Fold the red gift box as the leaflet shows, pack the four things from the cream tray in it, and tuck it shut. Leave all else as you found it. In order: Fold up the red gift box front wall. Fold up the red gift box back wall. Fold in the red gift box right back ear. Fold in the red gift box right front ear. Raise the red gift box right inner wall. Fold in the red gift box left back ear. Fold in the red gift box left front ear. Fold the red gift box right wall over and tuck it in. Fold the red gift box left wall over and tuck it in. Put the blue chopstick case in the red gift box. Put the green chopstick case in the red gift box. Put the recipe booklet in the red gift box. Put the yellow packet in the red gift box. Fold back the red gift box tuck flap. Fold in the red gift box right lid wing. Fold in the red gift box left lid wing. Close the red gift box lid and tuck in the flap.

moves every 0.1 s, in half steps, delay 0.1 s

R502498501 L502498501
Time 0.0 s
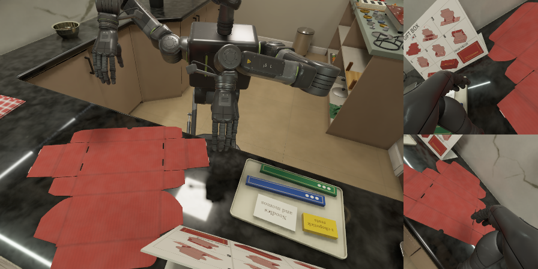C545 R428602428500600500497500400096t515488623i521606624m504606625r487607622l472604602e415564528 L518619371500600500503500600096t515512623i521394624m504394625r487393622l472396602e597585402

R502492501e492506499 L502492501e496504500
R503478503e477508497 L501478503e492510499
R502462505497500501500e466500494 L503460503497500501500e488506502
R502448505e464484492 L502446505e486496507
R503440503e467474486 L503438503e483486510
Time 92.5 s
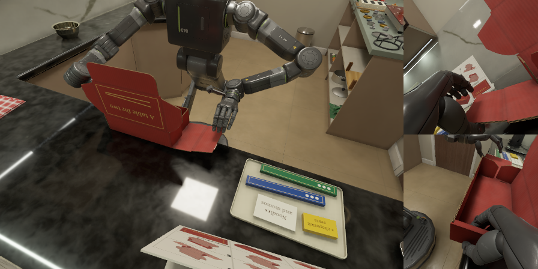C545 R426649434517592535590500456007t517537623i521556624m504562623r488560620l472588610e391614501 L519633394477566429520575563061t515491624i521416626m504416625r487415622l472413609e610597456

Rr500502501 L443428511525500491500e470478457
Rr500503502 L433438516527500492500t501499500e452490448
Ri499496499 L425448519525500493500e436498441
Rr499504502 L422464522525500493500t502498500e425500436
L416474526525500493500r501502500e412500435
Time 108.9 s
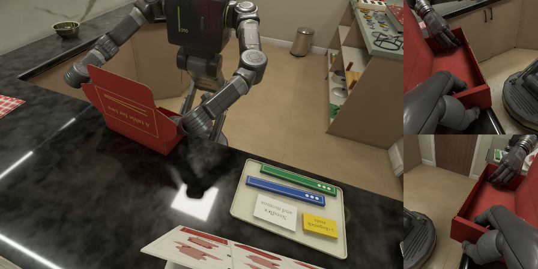C545 R426649434518592535589500455007t517537623i521557625m504562623r488559621l472589609e392614500 L488649400516592535591500458006t517464623i521444624m504440623r488438621l472437609e549592427

L503522503509496495500t500489496m500499500
L503516503506496496500i499503499m500499501
L502514505
L502514505t499490497
hold
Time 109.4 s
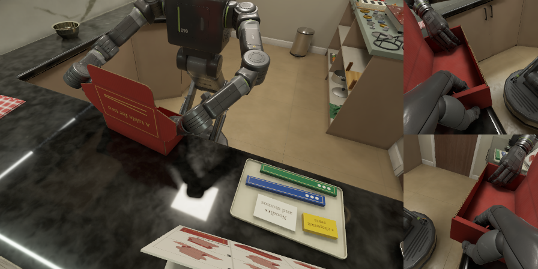C545 R426649434518592535589500455007t517537623i521557625m504562623r489559621l472589609e392614500 L488649400516593534591500459007t517463623i520443624m504439624r488438621l472438609e551592427

hold
R500504500503500499500 L500506500505498498500r500499501
R499498497500498500500 L500498500500498500500
R495496496500494500500 L500496511500494500500t499489497i500505499m500501500
R493496497500488500500 L503496523502488501500i500506498r500501500e541496500
R494496500501486498500 L505498535504484500500t500490497i500507498e550496504
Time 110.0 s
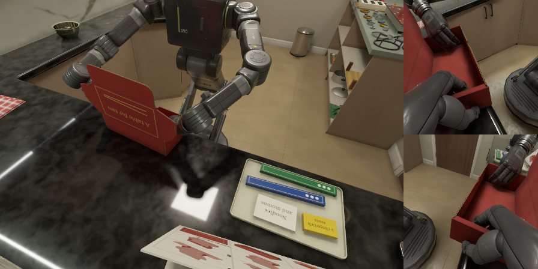C545 R425649433516592536591500458007t517537623i521557625m504562623r488560621l472589609e392613499 L488648401515593532592499460006t516462623i520443625m504440624r488437622l472438609e555591427

R495496502501486498500 L509498536504484502500i500508498m500502500
R497498501500488500500 L506498528502488501500t501489496r500501500
R498498499500492500500t501510496m500499500r499503502 L503498519502492501500i500508497
Lt501488496r500501500
L500500504r500501500
